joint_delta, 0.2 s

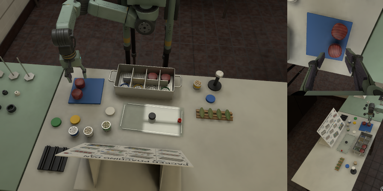R joints 92 105 -76 101 -72 101 -3, 600 -301 81, 0 0 -100, 26 -96 0, 60. Torso joints 609. Base. Camera 1271 94 933, -57 -6 -82, -10 99 0

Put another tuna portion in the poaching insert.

R500499498503499497506500 B500500500
